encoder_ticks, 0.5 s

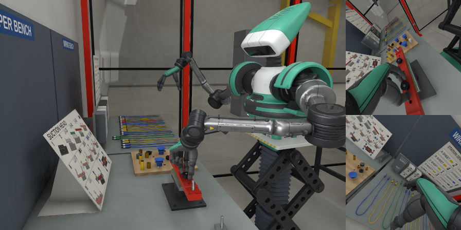R joints 13 58 40 114 67 -108 2, 376 -480 305, 0 0 -100, 100 0 0, 96, tips 15 -12 123, 21 106 124, 4 106 125, -13 107 122, -28 104 102. L joints 66 64 -67 95 110 -69 -63, 466 234 99, 0 0 -100, -9 100 0, 34, tips 16 -22 124, 23 -71 125, 6 -72 125, -10 -40 66, -22 -39 59. Torso joints 311. Base. Camera 687 1006 463, -21 -96 -20, -98 22 1
2199,2710,2502,3344,2807,820,2067,96,15,-12,123,21,106,124,4,106,125,-13,107,122,-28,104,102,2799,2774,1283,3128,3300,1260,1337,34,16,-22,124,23,-71,125,6,-72,125,-10,-40,66,-22,-39,59,311,0,0,2048

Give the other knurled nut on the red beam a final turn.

2199,2709,2503,3344,2807,820,2067,96,15,-12,123,21,106,124,4,106,125,-13,107,122,-28,104,102,2813,2779,1293,3143,3299,1250,1367,40,15,-19,124,23,-74,125,6,-75,125,-10,-40,66,-21,-39,59,311,0,0,2048
